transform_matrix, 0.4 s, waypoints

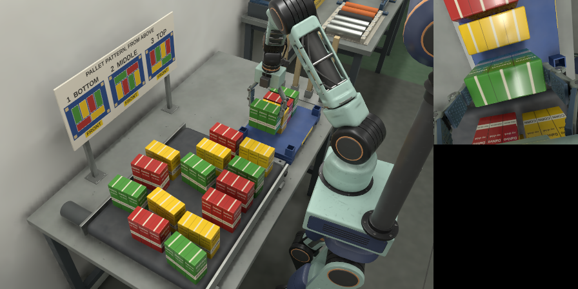R 369 -331 115, 0 0 -100, -99 12 0, 114. Base. Camera 56 843 1065, 29 -66 -69, -91 -41 0
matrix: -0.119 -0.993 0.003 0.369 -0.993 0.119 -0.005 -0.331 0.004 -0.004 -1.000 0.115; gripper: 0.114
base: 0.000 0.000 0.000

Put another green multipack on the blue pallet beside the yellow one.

matrix: -0.119 -0.993 0.007 0.367 -0.993 0.119 -0.013 -0.342 0.012 -0.009 -1.000 0.106; gripper: 0.100
